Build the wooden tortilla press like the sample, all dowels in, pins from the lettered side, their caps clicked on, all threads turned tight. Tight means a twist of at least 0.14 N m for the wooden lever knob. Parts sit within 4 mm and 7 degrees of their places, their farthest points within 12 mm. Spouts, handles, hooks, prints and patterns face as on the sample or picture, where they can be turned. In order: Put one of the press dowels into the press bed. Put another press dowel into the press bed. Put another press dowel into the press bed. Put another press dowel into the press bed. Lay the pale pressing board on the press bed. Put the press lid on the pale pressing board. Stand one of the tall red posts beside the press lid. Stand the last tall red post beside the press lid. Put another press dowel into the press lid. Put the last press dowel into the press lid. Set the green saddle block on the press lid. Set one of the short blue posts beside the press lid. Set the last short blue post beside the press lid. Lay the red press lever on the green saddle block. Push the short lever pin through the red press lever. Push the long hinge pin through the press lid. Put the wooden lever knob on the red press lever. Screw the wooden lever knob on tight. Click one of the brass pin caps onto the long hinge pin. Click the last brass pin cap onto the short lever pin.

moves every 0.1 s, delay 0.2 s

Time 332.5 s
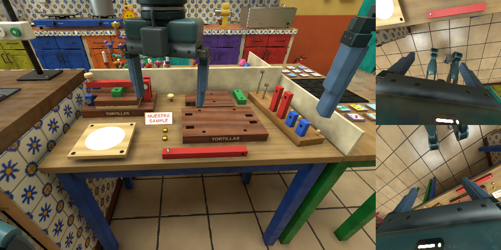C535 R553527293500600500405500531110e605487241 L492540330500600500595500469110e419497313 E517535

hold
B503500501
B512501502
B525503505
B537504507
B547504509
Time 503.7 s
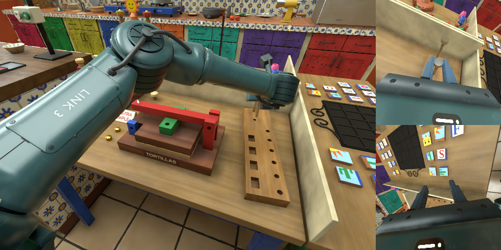C538 R607551306527585545476551418052e631527221 L562572386521553582598485484020e478520326 E520538

L474497471486478471500
L474499470486477471500
L474499471486476471500
L474499471486476472500
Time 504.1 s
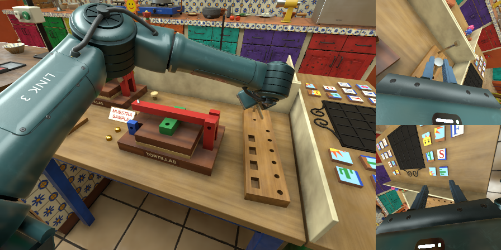C538 R607551306527585545476551418052e631527221 L550570374521561577582446520020e464517330 E520538

L474499471486475473500
L474499471486474474500
L474499470485473474500
L474499471485473475500
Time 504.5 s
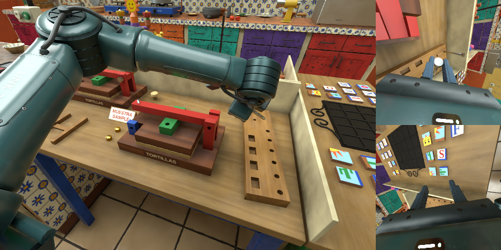C538 R607551306527585545476551418052e631527221 L539569361521568570539429558020e452519332 E520538

L474500471486472476500
L474500470486471477500
L475499470486471477500e480505500
L475500471486471478500
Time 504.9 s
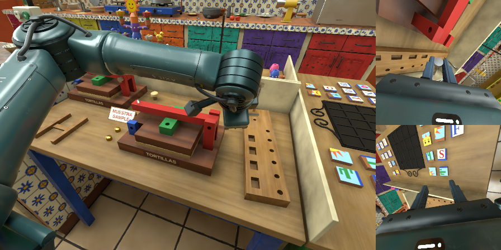C538 R607551306527585545476551418052e631527221 L527568348520575562484440578020e442523333 E520538

L474501471486470479500
L474504470486469480500
L475506471486469481500
L477511473487471483500
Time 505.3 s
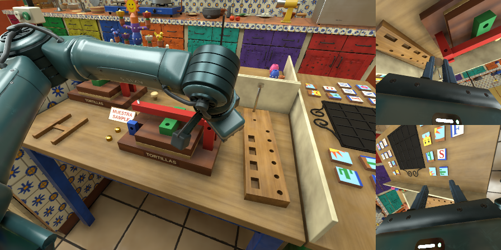C538 R607551306527585545476551418052e631528221 L517568337520581555440465572020e435525333 E520538

L481516478489475486500
L489521489493484492500
L497524500497493497500e495511501
L501518506499498499500
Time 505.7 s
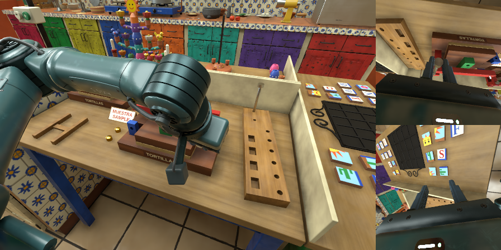C538 R607551306527585545476551418052e631528221 L506573325519586547409498540020e428532333 E520538

L502508507
hold
hold
hold
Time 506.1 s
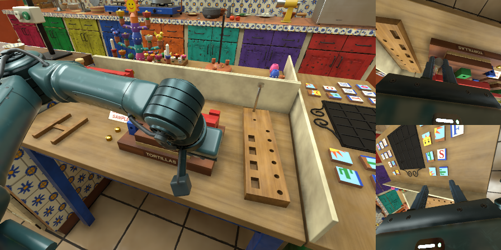C538 R607551306527585545476551418052e631528221 L506579327519587546407500537020e428534333 E520538

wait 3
L503500502
L505500505499500500500
L505500508
L504500509
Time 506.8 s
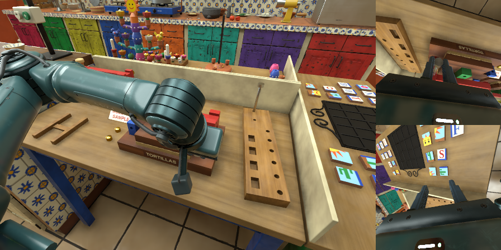C538 R607551306527585545476551418052e631528221 L507579328519587546407500537020e428534333 E520538

L503500508500500500500
L502499506
L501499503
hold
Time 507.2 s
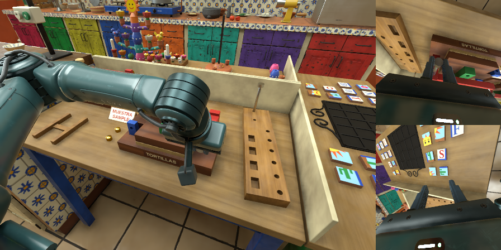C538 R607551306527585545476551418052e631527221 L509579331519587545407500537020e428535333 E520538

hold
L502500506
L504500513
L506500516
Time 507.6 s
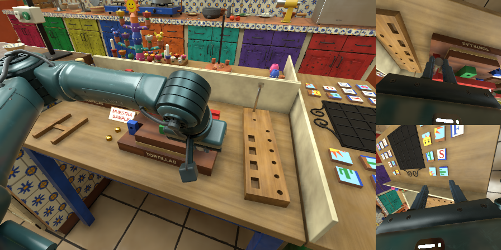C538 R607551306527585545476551418052e631528221 L509579332519587545407500537020e428535333 E520538

L506500516
L506500516
L505500515
L505500515
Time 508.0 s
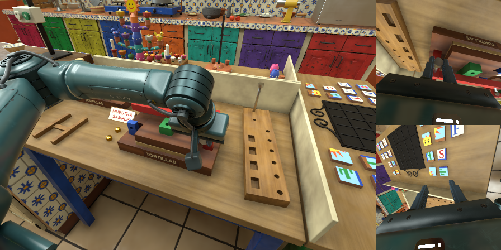C538 R607551306527585545476551418052e631528221 L512579339518587545407500537020e429535334 E520538

L505500514
L504500511
L502499507
hold
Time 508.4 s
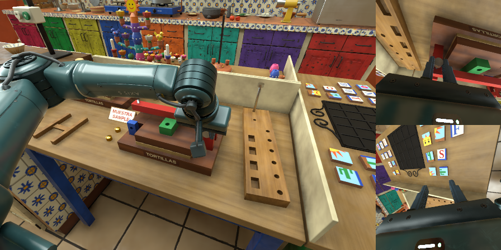C538 R607551306527585545476551418052e631527221 L514579345519587545407500537020e430536334 E520538

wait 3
L500500500
hold
hold
L500500500500500501513
hold
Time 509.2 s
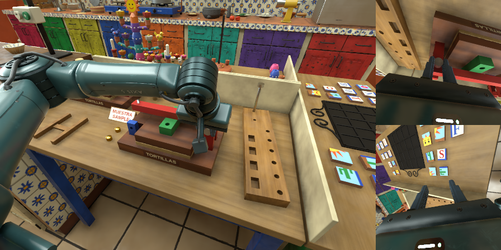C538 R607551306527585545476551418052e631528221 L515579347519587545407500537020e430536334 E520538

hold
hold
L499494497
L497485491
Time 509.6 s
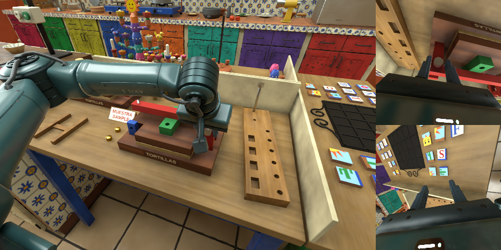C538 R607551306527585545476551418052e631528221 L515579347518587545407500537033e431536334 E520538

L498475492500498498500e498485498
L502468499499495496500
L509470510497489490507
L519479520495481482500
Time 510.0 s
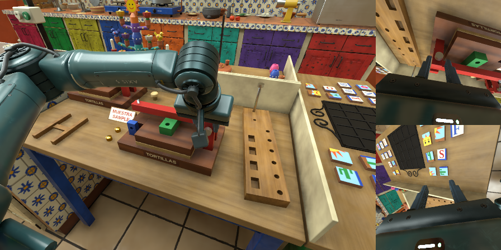C538 R607551306527585545476551418052e631528221 L514569345519587546406503534033e430531333 E520538

L525488528493475476500
L528493531492472473500
L529495532491471473500
L529496532489472473500
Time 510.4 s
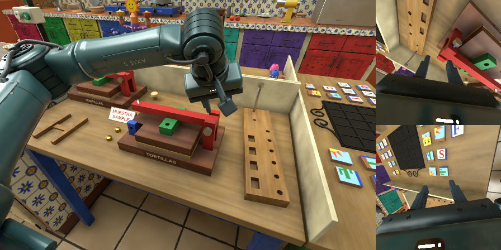C538 R607551306527585545476551418052e631528221 L523563354529584545405531504040e433532334 E520538

L529496533488473472500
L528496533487473471500
L528495532486474472500
L529495532484474472500e518512501
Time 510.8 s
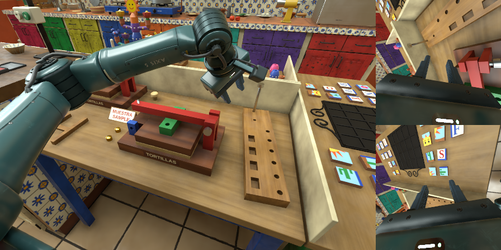C538 R607551306527585545476551418052e631528221 L538561369545577546439564453040e441540336 E520538

L529495532483475472500
L528496532482477472500
L529496532481477472500
L529497532480478472500
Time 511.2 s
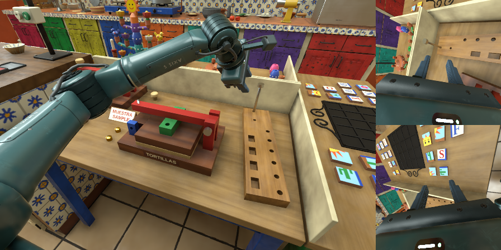C538 R607551306527585545476551418052e631528221 L551558383558567546490561422040e451545336 E520538

L529499532479479472500
L528502532478481472500
L525507528480483475500
L520513522484487480500
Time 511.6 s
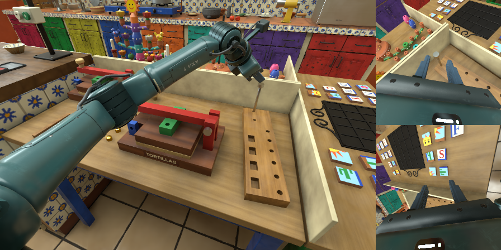C538 R607551306527585545476551418052e631528221 L563558398570556545537526411040e465550334 E520538

L514514514489492487500
L506512507495497494500
L501506502
L500503500
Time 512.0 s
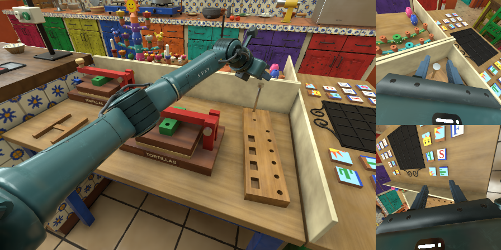C538 R607551306527585545476551418052e630528221 L569563404574550545551500414040e473552331 E520538

hold
hold
hold
hold
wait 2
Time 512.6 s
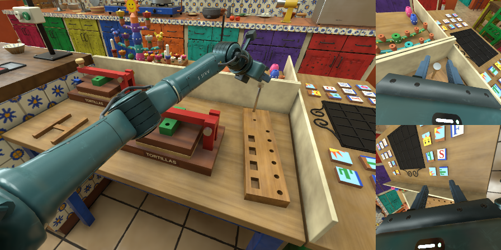C538 R607551306527585545476551418052e631528221 L569564404575549545551501414040e473553331 E520538

L501510500
L502519500
L502519500
L501512500500499500460
hold
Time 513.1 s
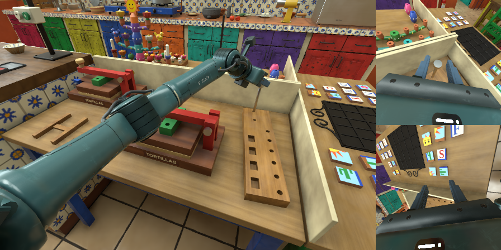C538 R607551306527585545476551418052e631528221 L570570404575549545551501414040e474555330 E520538

L500502500
hold
hold
hold
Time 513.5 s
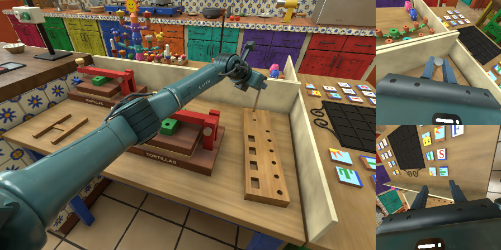C538 R607551306527585545476551418052e631528221 L570571404574549545552501415021e474556330 E520538

L500498500
L500490500
L498479499500501500500
L491473495503503502500
L481473491506505504500
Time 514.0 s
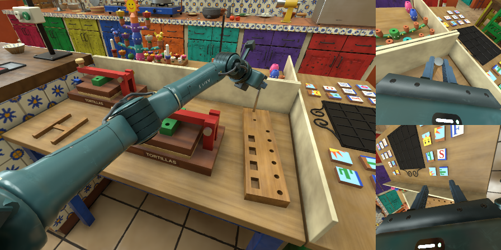C538 R607551306527585545476551418052e631528221 L570568404574550545552501414021e473554330 E520538

L464481485511509508500
L451489479515513511500
L444496475517516512500
L443498472518517512500
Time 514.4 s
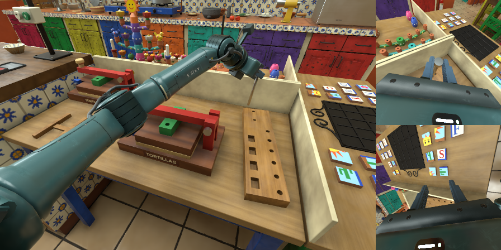C538 R607551306527585545476551418052e630528221 L558559399574551544542516411021e455555335 E520538

L444499472518516513500e437502493
L445499472518516513500e439498488
L444500471518517512500e441498483
L444500470517517512500e443497478
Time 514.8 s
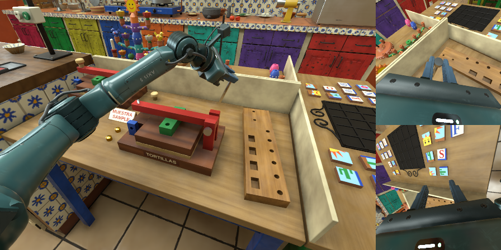C538 R607551306527585545476551418052e631528221 L534558387575553541515546412021e427557332 E520538

L445499470517517512500e445495473
L446499469518518511500e447492468
L446499468518518511500
L446499468518518511500
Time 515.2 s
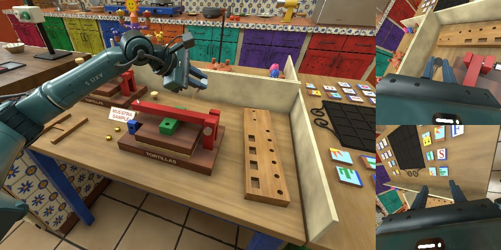C538 R607551306527585545476551418052e631528221 L509558375575555536485568428021e402555321 E520538

L447499467518518510500
L447499466518518510500
L448499465518518510500
L449501464518518509500
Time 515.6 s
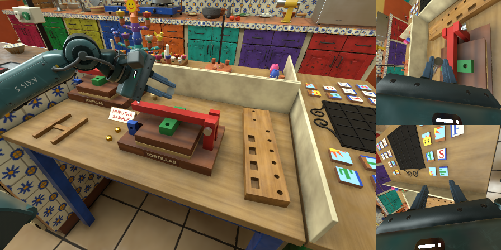C538 R607551306527585545476551418052e631528221 L485558361576557532458580456021e382547300 E520538

L449505464518518509500e478460428
L449509465518518508500
L453513468517517507500
L458517471515515507500
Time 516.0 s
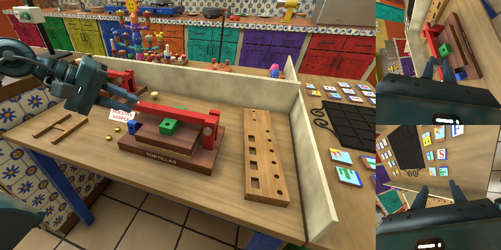C538 R607551306527585545476551418052e631528221 L462559346575559528440580492021e371530270 E520538

L468526478511512505500
L478537486508508503500
L485548491505505502500
L490551494504503502500e499508499
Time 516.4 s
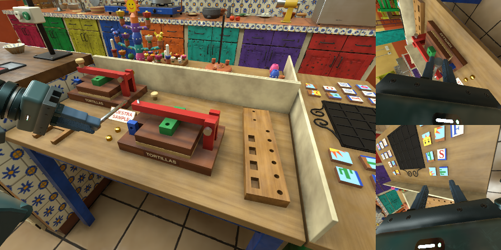C538 R607551306527585545476551418052e631528221 L446569335576560525435574520021e371529253 E520538

L496543501
L501530507
L502517508
L501507506500500500500
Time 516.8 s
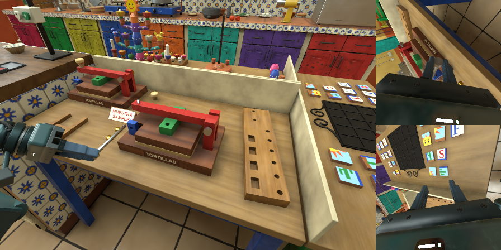C538 R607551306527585545476551418052e631528221 L443589333576560524435571526021e370533256 E520538

L501502503
hold
hold
hold
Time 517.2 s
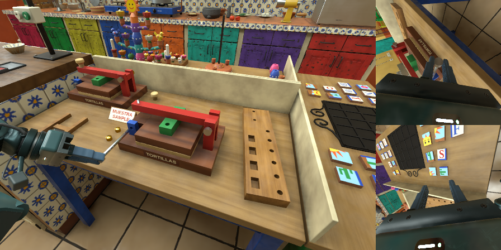C538 R607551306527585545476551418052e631528221 L444592335576561524435571526021e370533259 E520538

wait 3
L502499501
L504499503499499500500
L504500506
L504500509
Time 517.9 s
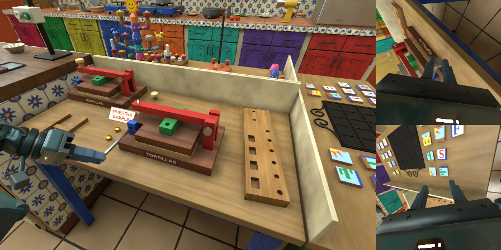C538 R607551306527585545476551418052e631528221 L445592336576561524435571525021e370533260 E520538

L503500509
L502500506
hold
L500499501
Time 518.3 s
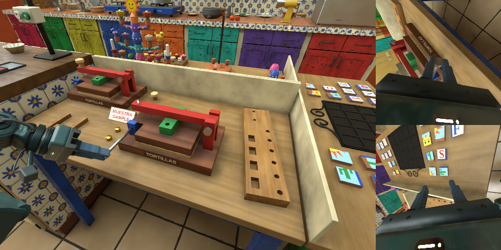C538 R607551306527585545476551418052e631528221 L446592339576561524434571525021e370534263 E520538

hold
hold
L503500507
L505500515
L506500518
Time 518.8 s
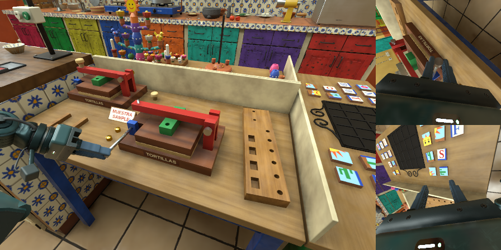C538 R607551306527585545476551418052e631528221 L446592341576561524435571525021e370534265 E520538

L507500518
L507500518
L506500517501500500500
L506500517
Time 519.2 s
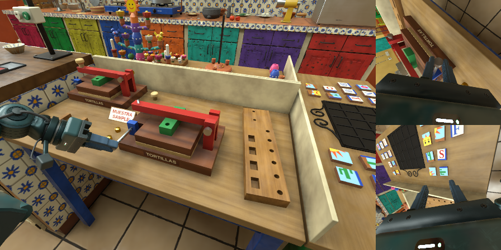C538 R607551306527585545476551418052e631528221 L449592349576561524434571525021e371537273 E520538

L506499518
L506499518
L506500518
L506500518
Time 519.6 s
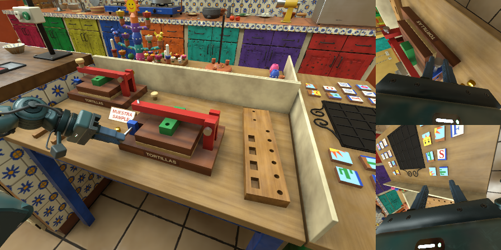C538 R607551306527585545476551418052e631528221 L452592356576561524434571525021e373539281 E520538

L506499517
L504499513
L502500508
L501500504
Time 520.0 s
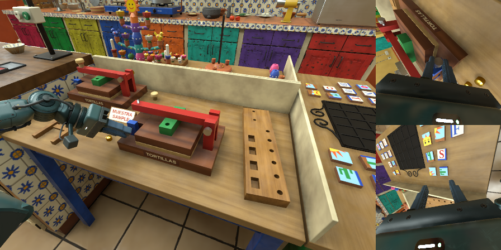C538 R607551306527585545476551418052e631528221 L455592363576561524434571525021e375542287 E520538

hold
hold
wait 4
L500499500500500500513
hold
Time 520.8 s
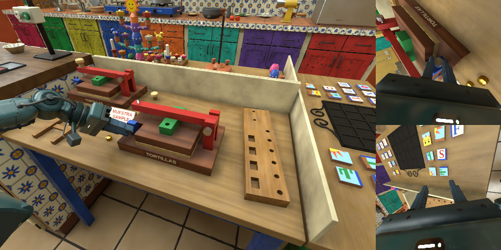C538 R607551306527585545476551418052e631528221 L456592364576561524435571525021e375542288 E520538

L500500500
hold
L496497498
L488490494
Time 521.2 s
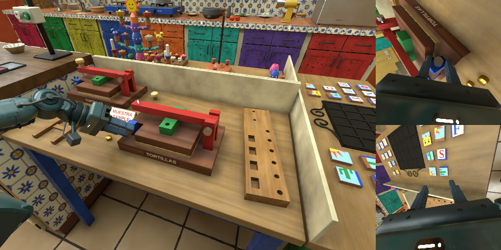C538 R607551306527585545476551418052e631528221 L455592364576561524434571525034e375542288 E520538

L487479493
L492467496
L497462499
L499463500
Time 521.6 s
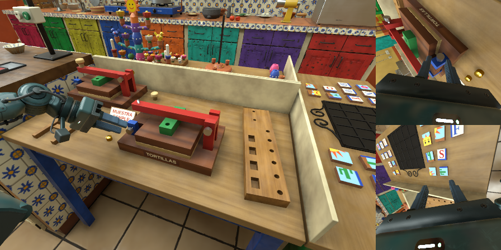C538 R607551306527585545476551418052e631528221 L451583362576561525435571525034e374540283 E520538

L499471501
L499483501
L500493500
L500498500
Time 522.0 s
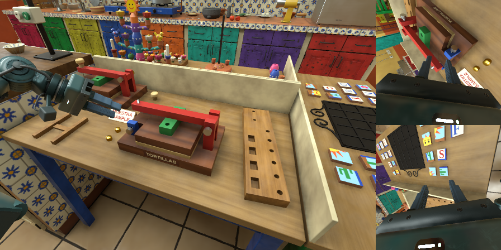C538 R607551306527585545476551418052e631528221 L451571363575561524434571525034e373539283 E520538

hold
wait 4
L501500500
hold
hold
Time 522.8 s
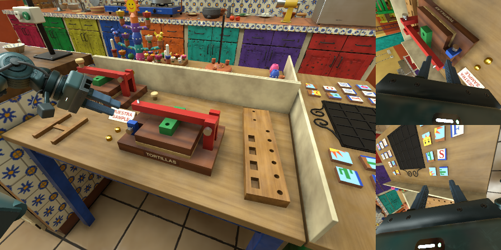C538 R607551306527585545476551418052e631528221 L451570363576561524435571525034e373539283 E520538

hold
B500501499
B499504496
B498508492
B498512487
B497516483
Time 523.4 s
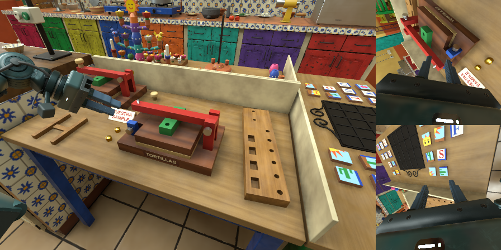C538 R607551306527585545476551418052e630528221 L451570363576561524435571525034e373539283 E520538

B496520480
B496524476
B496528472
B495530470
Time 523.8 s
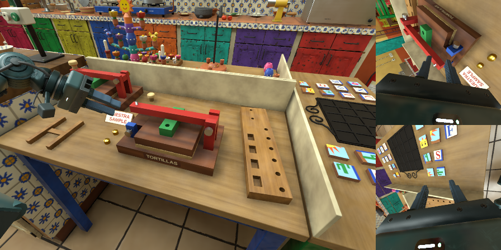C538 R607551306527585545476551418052e629528220 L451570363576561524435571525034e373539285 E520538

B495532468
L500500500 B495534465
B494536464
B494537463
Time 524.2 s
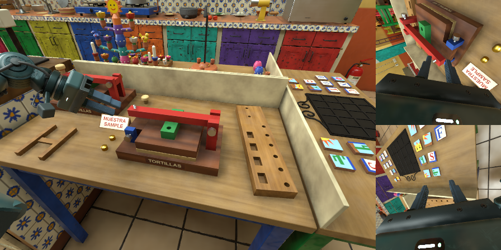C538 R607551306527585545476551418052e629528220 L451570363576561524435571525034e372539285 E520538

B494537462
B494537461
B494537462
B495537463
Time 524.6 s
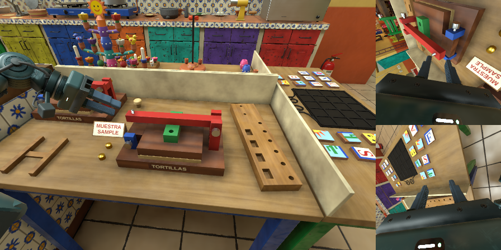C538 R607551306527585545476551418052e628528219 L451570363576561524435571525034e372539285 E520538

B495535465
B495533467
B495530469
B495528472
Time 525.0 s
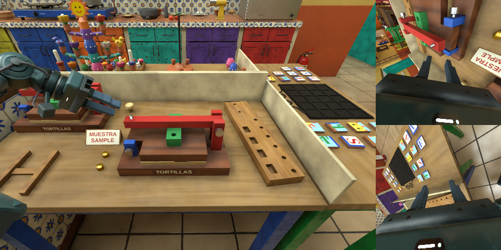C538 R607551306527585545476551418052e629528220 L451570363576561524435571525034e373539285 E520538

B496525475
B496521478
B497517481
B498514486
